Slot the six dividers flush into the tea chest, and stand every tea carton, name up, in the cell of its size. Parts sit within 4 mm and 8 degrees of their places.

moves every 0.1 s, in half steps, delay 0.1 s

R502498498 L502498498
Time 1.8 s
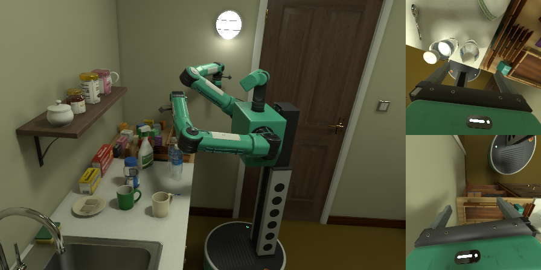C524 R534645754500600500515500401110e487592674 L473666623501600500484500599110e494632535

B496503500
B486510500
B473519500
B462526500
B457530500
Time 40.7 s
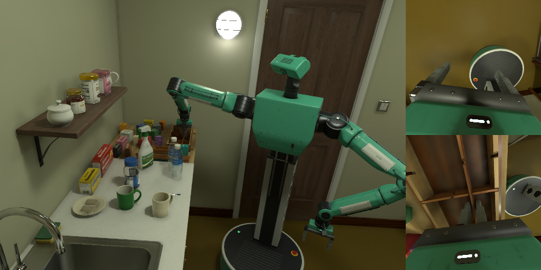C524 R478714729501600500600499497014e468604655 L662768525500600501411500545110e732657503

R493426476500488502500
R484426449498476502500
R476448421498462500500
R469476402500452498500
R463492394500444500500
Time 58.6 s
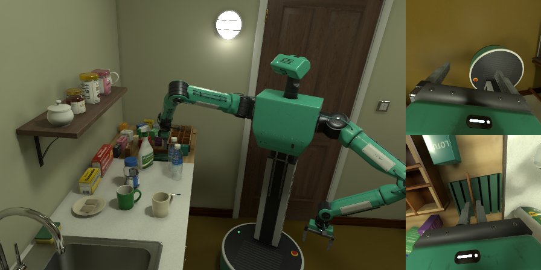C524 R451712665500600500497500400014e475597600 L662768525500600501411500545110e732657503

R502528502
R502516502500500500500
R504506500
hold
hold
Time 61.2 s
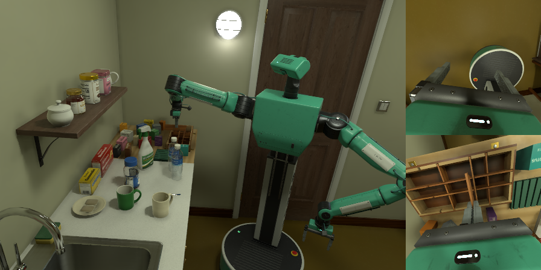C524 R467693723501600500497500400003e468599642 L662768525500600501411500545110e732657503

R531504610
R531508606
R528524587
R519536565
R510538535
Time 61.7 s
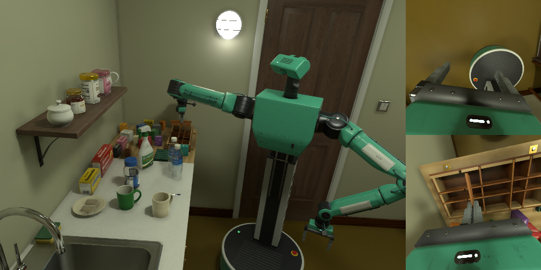C524 R474697748501600499497499400003e469610664 L662768525500600501411500545110e732657503

R505532512
R502518500
hold
hold
hold
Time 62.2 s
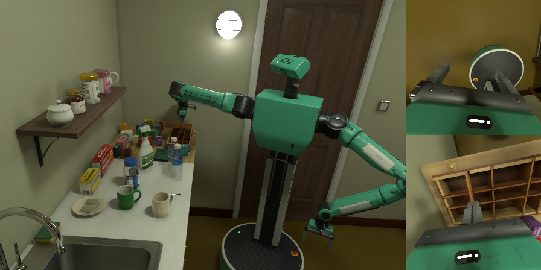C524 R474703751501600500497500400003e470612666 L662768525500600501411500546110e732657503

R504502500
R504506500
R504514500
R502520500
R502526500
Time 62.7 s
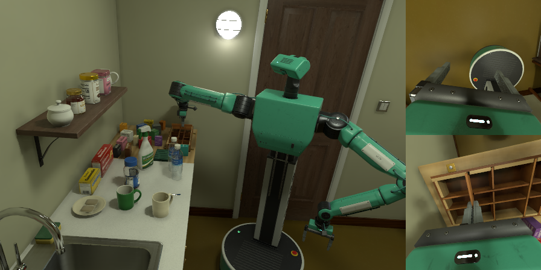C524 R475706751501600500497500400003e470612667 L662768525500600501411500546110e732657503

R502532500
R502536502
R502536500
R504528502
R502518500
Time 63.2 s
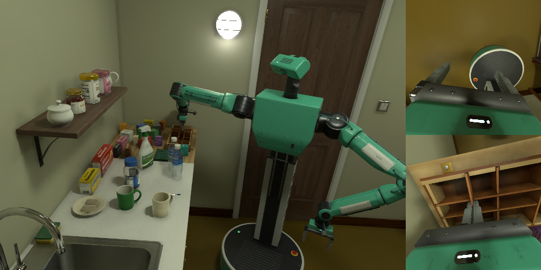C524 R475715751501600500497500400003e471615671 L662768525500600501411500545110e732657503

hold
hold
hold
R502500500500500500511
hold
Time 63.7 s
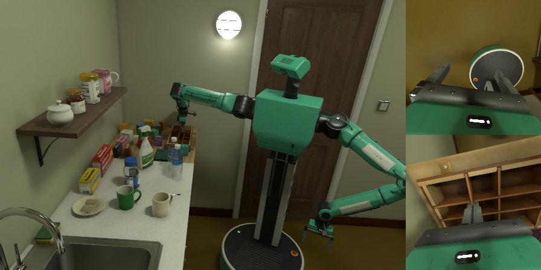C524 R474716751501600500497500400007e471615671 L662768525500600501411500545110e732657503

hold
hold
R504494502
R504470502
R498444502
R480426503500496502500
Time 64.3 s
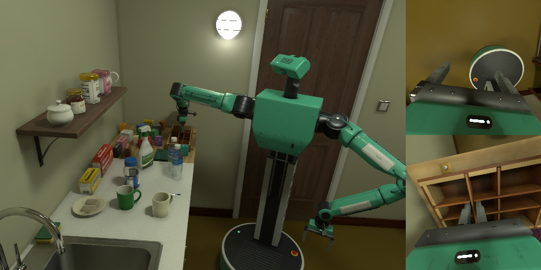C524 R474712751501600500497500400014e471613669 L662768525500600501411500545110e732657503

R458426506500492502500
R428444509498484500500
R405470512498480500500
R395486515500478500500
R391492515500476500540
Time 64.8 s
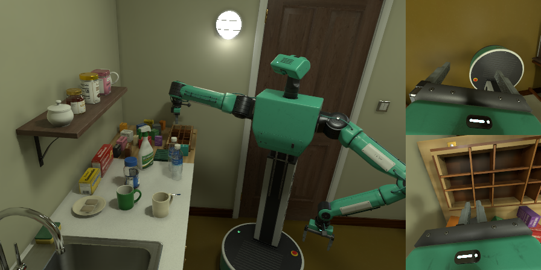C524 R457699753501600500509500400014e470613668 L662768525500600501411500546110e732657503

R391494513500474502540
R395498511500476502540
R405504510500480502521
R419512510500484502500
R446518507500490502500
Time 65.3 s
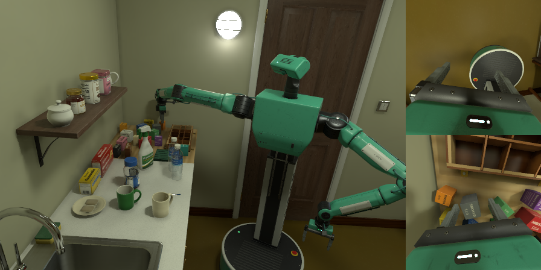C524 R430699756502600500530500404071e475622681 L662768525500600501411500545110e732657503

R472520505500494504500
R490514502
hold
hold
hold
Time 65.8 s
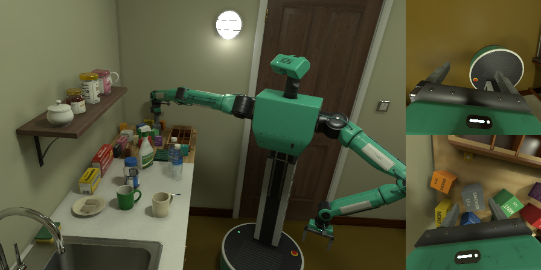C524 R424703757501600500533500406071e478625685 L662768525500600501411500545110e732657503

R502508500
R502520500
R504532500500498500500
R504534500
R502526500500500500500
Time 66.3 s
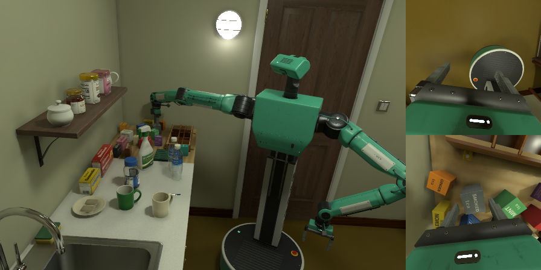C524 R424708757500600500534500406071e479628687 L662768525500600501411500545110e732657503

R502514500500500500476
R504506500
hold
hold
R502494502
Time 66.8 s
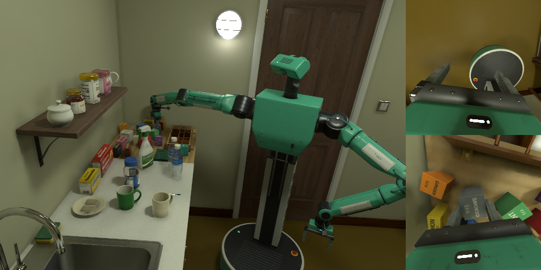C524 R424711756501600500534500406053e480629688 L662768525500600501411500545110e732657503

R502472502500500500492
R504446500
R508420490500492500500
R515408479500482500500
R528420455500470500500
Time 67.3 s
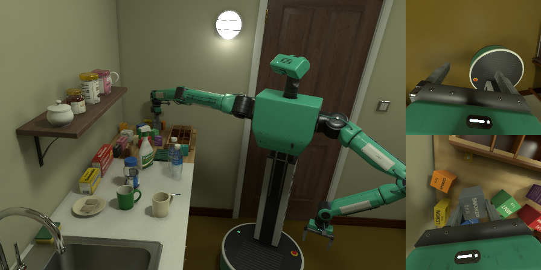C524 R425697755500600500540500408053e475621679 L662768525501600501411500545110e732657503

R541440434500462500500
R552462418500454498500
R558478411500450498500
R558488409500448498500
R558492409500446498500
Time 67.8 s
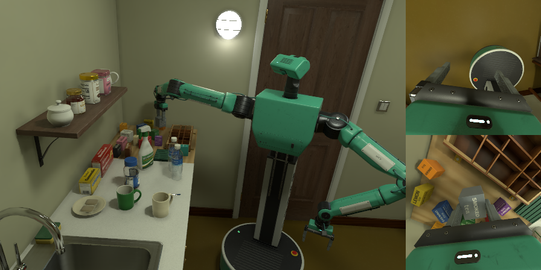C524 R437687734499600501573501432053e468603651 L662768525501600501411500546110e732657503

R558494409500446498500
R558494409500446498500e512438422
R556494409498448498500
R556496409498450498500
R558502411500454498500
